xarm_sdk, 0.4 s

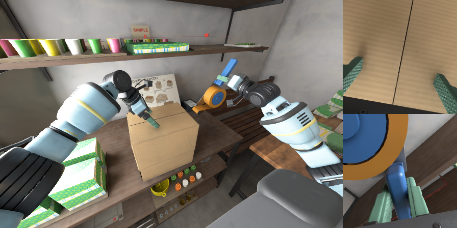R 577 -505 430, 100 -3 0, 3 87 50, 22. L 587 -137 296, -1 -50 -86, -100 3 -1, 109. Base. Head -25 34. Camera 165 -37 607, 75 -35 -56, -42 -91 0
right.set_servo_cartesian([576.9, -504.8, 430.2, 90.1, 60.2, 88.2])
right.set_gripper_position(169)
left.set_servo_cartesian([586.8, -137.1, 296.5, -179.5, -30.3, -92.0])
left.set_gripper_position(842)
base.move(0.0, 0.0, 0.0)
head.move(-24.9, 34.4)

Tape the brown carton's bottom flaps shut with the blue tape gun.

right.set_servo_cartesian([577.3, -504.8, 431.7, 89.8, 60.0, 87.9])
right.set_gripper_position(3)
left.set_servo_cartesian([587.4, -137.6, 291.4, -179.7, -30.1, -91.8])
left.set_gripper_position(848)
base.move(-0.1, 0.1, 0.0)
